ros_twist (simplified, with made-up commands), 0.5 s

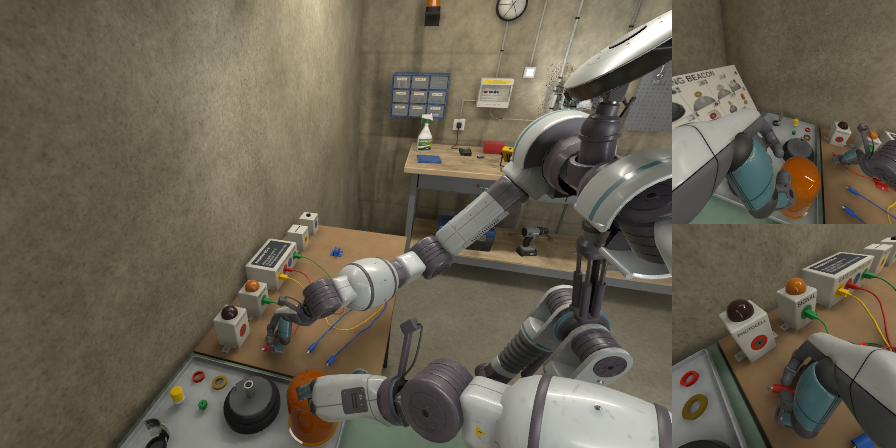R 814 149 11, 38 46 -80, 45 -85 -27, 0, tips 24 43 134, 29 69 136, 9 56 79. L 602 396 220, 22 -60 -77, -94 -34 0, 11, tips 24 -36 133, 26 -81 135, 8 -54 93. Base. Camera 543 801 803, 10 -87 -49, -99 -11 -1

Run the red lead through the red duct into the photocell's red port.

right_twist: {linear: {x: 0.040, y: -0.006, z: 0.017}, angular: {x: 0.19, y: 0.17, z: -0.67}}
right_gripper: {position: 0.000}
right_thumb: {thumb_x: 0.000, thumb_y: 0.000, thumb_z: 0.000}
right_index: {index_x: 0.000, index_y: 0.000, index_z: 0.000}
right_middle: {middle_x: 0.000, middle_y: 0.000, middle_z: 0.000}
left_twist: {linear: {x: 0.000, y: 0.000, z: 0.000}, angular: {x: 0.00, y: 0.00, z: 0.00}}
left_gripper: {position: 0.011}
left_thumb: {thumb_x: 0.000, thumb_y: 0.000, thumb_z: 0.000}
left_index: {index_x: 0.000, index_y: 0.000, index_z: 0.000}
left_middle: {middle_x: 0.000, middle_y: 0.000, middle_z: 0.000}
cmd_vel: {linear: {x: 0.000, y: 0.000}, angular: {z: 0.000}}
